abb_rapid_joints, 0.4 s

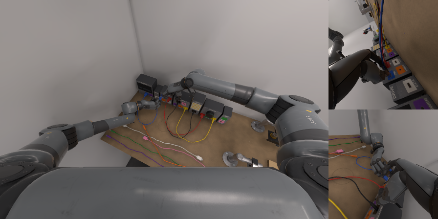R joints 51 50 -65 98 87 -45 -29, 556 -49 980, -1 5 -100, 23 97 5, 25, tips 17 18 108, 27 75 109, 6 44 75, -13 40 67. L joints 33 40 -76 70 16 36 -47, 601 46 909, 85 -47 -25, 47 88 -6, 0, tips 26 -45 121, 25 -63 123, 6 -35 76, -12 -33 68. Torso joints 808. Base. Head 0 58. Camera 119 1 1548, 53 0 -85, 0 -100 0
T_ROB_R: MoveAbsJ [51.0,50.0,-65.0,98.3,87.0,-44.9,-28.8], vmax, fine, tool0;
T_ROB_R: g_MoveTo 24.8;
T_ROB_R: Set_thumb [17.1,17.9,107.6];
T_ROB_R: Set_index [26.5,74.8,109.3];
T_ROB_R: Set_middle [5.6,43.5,74.5];
T_ROB_R: Set_ring [-13.1,40.2,66.6];
T_ROB_L: MoveAbsJ [33.2,40.2,-75.7,69.9,15.6,35.7,-47.4], vmax, fine, tool0;
T_ROB_L: g_MoveTo 0.0;
T_ROB_L: Set_thumb [25.6,-45.2,120.8];
T_ROB_L: Set_index [25.0,-63.0,123.4];
T_ROB_L: Set_middle [5.6,-34.8,76.4];
T_ROB_L: Set_ring [-12.4,-32.7,67.9];
Set_torso [807.6];
Set_base [0.0,0.0,0.0];
Set_head [-0.1,58.1];

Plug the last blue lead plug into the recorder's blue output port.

T_ROB_R: MoveAbsJ [51.1,50.0,-65.0,98.3,87.1,-45.0,-28.8], vmax, fine, tool0;
T_ROB_R: g_MoveTo 25.0;
T_ROB_R: Set_thumb [16.6,18.1,107.6];
T_ROB_R: Set_index [26.4,74.2,109.2];
T_ROB_R: Set_middle [5.6,43.6,74.4];
T_ROB_R: Set_ring [-13.1,40.2,66.7];
T_ROB_L: MoveAbsJ [33.6,39.0,-76.3,67.6,15.9,38.3,-47.3], vmax, fine, tool0;
T_ROB_L: Set_thumb [27.4,-60.8,112.8];
T_ROB_L: Set_index [23.9,-46.9,116.9];
T_ROB_L: Set_middle [5.6,-35.5,76.3];
T_ROB_L: Set_ring [-12.6,-32.6,67.9];
